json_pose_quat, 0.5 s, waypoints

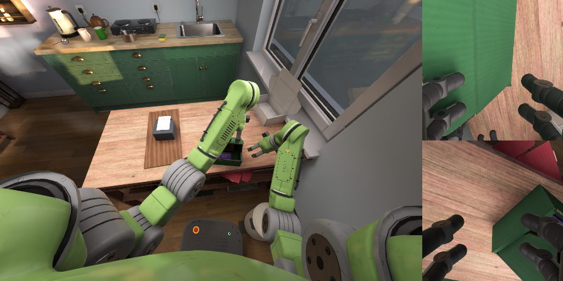R 505 -198 914, 32 20 -93, -62 78 -4, 60, tips 19 -38 146, 18 38 147, -18 38 147, -18 -38 147. L 520 -58 1016, 21 0 -98, 98 -1 21, 60, tips 19 38 147, 18 -38 147, -18 -38 147, -18 38 147. Base. Camera 105 6 1533, 57 5 -82, 9 -100 0
{"right": {"position": [0.505, -0.198, 0.914], "rotation": [0.187, -0.325, 0.926, 0.044], "gripper": 0.060, "thumb": [0.019, -0.038, 0.146], "index": [0.018, 0.038, 0.147], "middle": [-0.018, 0.038, 0.147], "ring": [-0.018, -0.038, 0.147]}, "left": {"position": [0.520, -0.058, 1.016], "rotation": [0.076, 0.707, 0.700, 0.074], "gripper": 0.060, "thumb": [0.019, 0.038, 0.147], "index": [0.018, -0.038, 0.147], "middle": [-0.018, -0.038, 0.147], "ring": [-0.018, 0.038, 0.147]}, "base": [0.000, 0.000, 0.000]}

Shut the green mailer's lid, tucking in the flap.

{"right": {"position": [0.509, -0.195, 0.897], "rotation": [0.162, -0.492, 0.852, 0.078]}, "left": {"middle": [-0.018, -0.039, 0.147]}}
